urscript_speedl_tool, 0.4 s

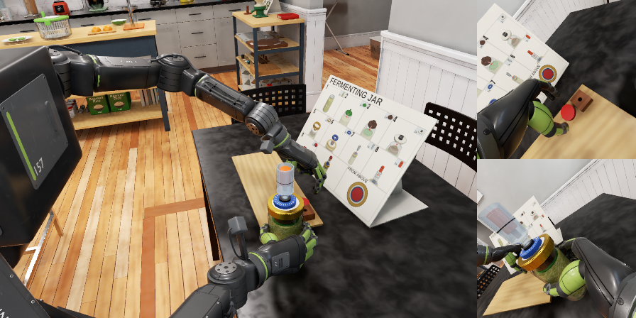R 68 519 589, 8 27 96, 100 0 -8, 69, tips 15 6 125, 21 89 126, 4 90 126, -12 91 122, -28 87 109. L 135 544 775, 0 100 0, -99 0 12, 58, tips 15 -10 125, 24 -83 125, 6 -83 125, -9 -40 66, -21 -39 60. Base. Camera 610, -3 50 87, 100 7 0

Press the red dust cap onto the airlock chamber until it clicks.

speedl(in_tool([0.000, 0.000, 0.000, 0.00, 0.00, 0.00]), a=5) # right
rq_move(110) # right
set_thumb([0.000, 0.000, 0.000]) # right
set_index([0.000, 0.000, 0.000]) # right
set_middle([0.000, 0.000, 0.000]) # right
set_ring([0.000, 0.000, 0.000]) # right
set_little([0.000, 0.000, 0.000]) # right
speedl(in_tool([0.005, 0.000, 0.061, 0.00, 0.00, 0.00]), a=5) # left
rq_move(100) # left
set_thumb([0.000, 0.000, 0.000]) # left
set_index([0.000, 0.000, 0.000]) # left
set_middle([0.000, 0.000, 0.000]) # left
set_ring([0.000, 0.000, 0.000]) # left
set_little([0.000, 0.000, 0.000]) # left
set_base([0.000, 0.000, 0.000])
